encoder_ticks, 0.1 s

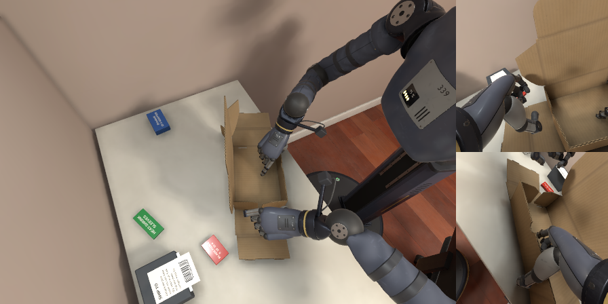R joints 25 22 -46 116 30 -83 11, 433 -27 18, -6 -6 -100, 71 70 -9, 68, tips 16 -8 123, 15 106 124, 6 44 74, -10 40 66, -21 39 60. L joints 50 65 -70 124 25 -44 85, 517 176 111, 21 -41 -89, -97 -3 -22, 29, tips 16 -16 107, 16 -77 108, 6 -43 74, -10 -40 66, -21 -39 60. Torso joints 732. Base. Camera 623 381 776, -4 -52 -85, -100 9 0
2338,2297,1522,3364,2388,1102,2177,68,16,-8,123,15,106,124,6,44,74,-10,40,66,-21,39,60,2616,2787,1253,3461,2336,1545,3011,29,16,-16,107,16,-77,108,6,-43,74,-10,-40,66,-21,-39,60,732,0,0,2048

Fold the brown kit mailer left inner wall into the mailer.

2346,2287,1510,3335,2395,1078,2173,53,16,-8,123,18,92,127,6,44,74,-10,40,66,-20,39,59,2636,2790,1247,3451,2395,1518,2995,35,15,-10,114,15,-85,118,6,-43,74,-10,-40,66,-21,-39,60,731,0,0,2048
